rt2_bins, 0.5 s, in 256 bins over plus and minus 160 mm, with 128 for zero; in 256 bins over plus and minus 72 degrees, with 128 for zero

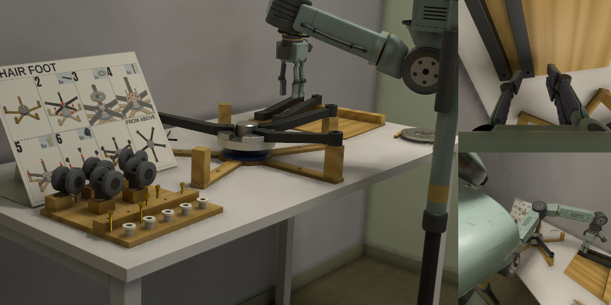R 752 -190 107, -1 0 -100, -100 7 1, 45. Base. Camera -555 1611 513, 63 -73 -26, -75 -66 3

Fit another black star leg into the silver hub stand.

0 142 107 103 128 128 139 159 128 128 128
